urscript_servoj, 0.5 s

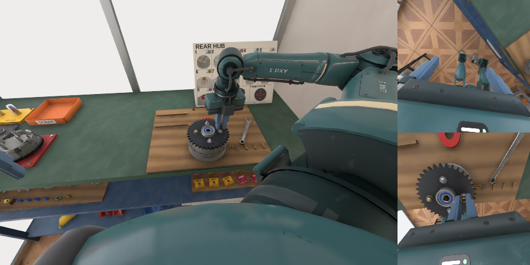R joints 98 82 -98 127 -89 90 -110, 340 -340 127, 0 0 -100, -43 -90 0, 12. L joints 106 48 -82 116 -71 103 -109, 377 177 261, 0 0 -100, 0 -100 0, 110. Torso joints 406. Base. Head -38 47. Camera 92 -49 484, 54 -42 -73, -61 -79 0
servoj([1.7082, 1.4390, -1.7039, 2.2089, -1.5558, 1.5641, -1.9275]) # right
rq_move(227) # right
servoj([1.8449, 0.8332, -1.4235, 2.0177, -1.2459, 1.8000, -1.9039]) # left
rq_move(0) # left
set_torso([0.406])
set_base([0.000, 0.000, 0.0000])
set_head([-0.6620, 0.8136])

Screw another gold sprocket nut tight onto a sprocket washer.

servoj([1.6983, 1.4401, -1.7095, 2.2145, -1.5663, 1.5526, -1.9228]) # right
rq_move(255) # right
set_head([-0.6593, 0.8132])
